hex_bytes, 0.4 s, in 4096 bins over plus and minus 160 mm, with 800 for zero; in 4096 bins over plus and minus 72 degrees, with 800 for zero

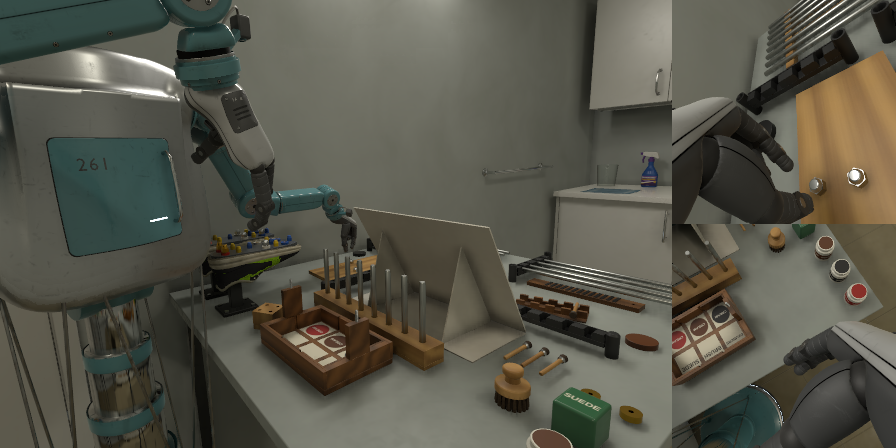R -141 37 495, -46 66 60, 68 69 -24, 96, tips 15 -12 123, 21 106 124, 4 106 125. L 32 337 1348, 0 100 0, -53 0 -85, 14, tips 15 -26 125, 15 -67 126, 6 -43 74. Base. Camera 416, -1 18 98, 100 4 0

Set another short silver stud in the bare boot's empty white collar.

8008008008008008000008008008008008008008008008007FB7758E37F58007ABDA9800800800800800800800800800800800800
